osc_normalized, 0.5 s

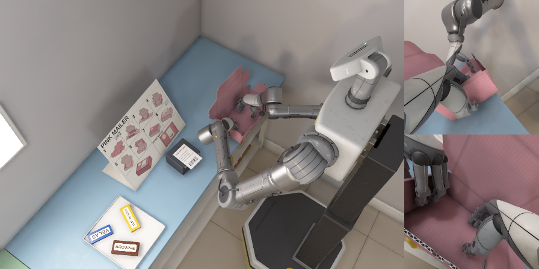R 504 -182 799, 0 0 -100, 100 5 0, 49, tips 13 18 135, 25 83 136, 6 83 136, -11 84 131. L 500 -34 804, -1 -28 -96, 4 96 -28, 14, tips 16 -35 133, 29 -65 136, 7 -65 134, -10 -65 131. Base. Camera -19 916 2527, 31 -42 -85, -80 -60 1

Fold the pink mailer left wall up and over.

[0.000, 0.000, 0.000, 0.000, 0.000, 0.000, 0.01, 0.000, 0.000, -0.008, 0.002, 0.007, -0.001, 0.000, 0.000, 0.000, 0.000, 0.000, 0.000, 0.011, -0.015, -0.017, 0.447, -0.021, 0.006, 0.65, -0.005, 0.022, -0.001, 0.003, -0.031, -0.002, 0.001, -0.030, -0.002, 0.000, -0.029, -0.003, 0.000, 0.000, 0.000]
